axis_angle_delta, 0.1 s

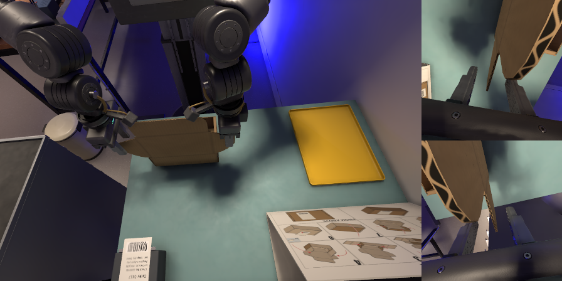R 583 -115 1033, 0 0 -100, 100 1 0, 44. L 581 184 1034, 0 0 -100, -100 -2 0, 44. Base. Camera 871 170 1522, -49 -6 -87, 3 100 -9

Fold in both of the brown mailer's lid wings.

right position: 0.1 -0.1 -0.1; rotation: 0.59 0.81 -0.02 0.5; gripper: 0.4
left position: 0.0 0.0 0.0; rotation: -0.21 0.98 -0.08 0.1; gripper: 0.4
base: 0.0 0.0 0.0
